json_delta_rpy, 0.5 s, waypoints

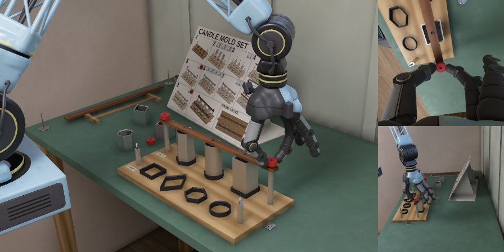R 614 -230 147, 1 1 -100, 99 -15 1, 20, tips 0 -23 175, 30 104 173, 0 20 178, -30 100 174. Base. Camera -112 -983 719, 50 75 -43, 82 -57 -5

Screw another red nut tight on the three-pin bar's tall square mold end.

{"arm": {"position": {"x": -0.3, "y": -1.5, "z": -0.1}, "rotation": {"roll": 0.4, "pitch": 0.5, "yaw": -56.3}, "grip": 0.03, "thumb": {"thumb_x": 0.0, "thumb_y": 10.0, "thumb_z": -3.0}, "index": {"index_x": 0.0, "index_y": -5.0, "index_z": 2.5}, "middle": {"middle_x": 0.0, "middle_y": -18.5, "middle_z": -7.0}, "ring": {"ring_x": 0.0, "ring_y": -5.2, "ring_z": 1.9}}, "base": {"forward": -0.2, "left": 0.0, "turn_left": 0.0}}
